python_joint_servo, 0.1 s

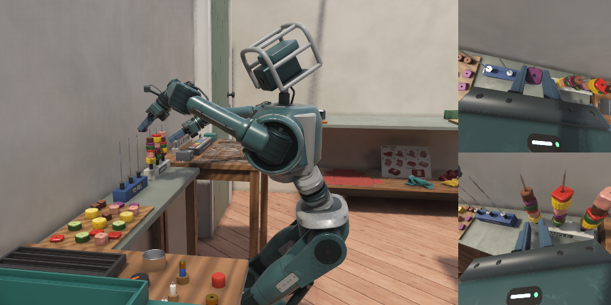R joints 102 80 -99 120 -111 35 28, 528 -281 950, 79 35 -50, 41 -91 -1, 16. L joints 116 -4 -97 69 -104 78 76, 582 -93 1029, 68 0 -73, 1 -100 1, 31. Torso joints 259. Base. Camera -26 1418 1264, 17 -96 -21, -99 -17 0
right.servo_j([1.776, 1.403, -1.722, 2.099, -1.932, 0.611, 0.494])
right.gripper.move(0.016)
left.servo_j([2.020, -0.073, -1.697, 1.201, -1.820, 1.368, 1.329])
left.gripper.move(0.031)
torso.move(0.259)
base.move(0.000, 0.000, 0.000)

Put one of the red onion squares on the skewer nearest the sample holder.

left.servo_j([1.995, -0.096, -1.705, 1.105, -1.825, 1.337, 1.264])
left.gripper.move(0.029)
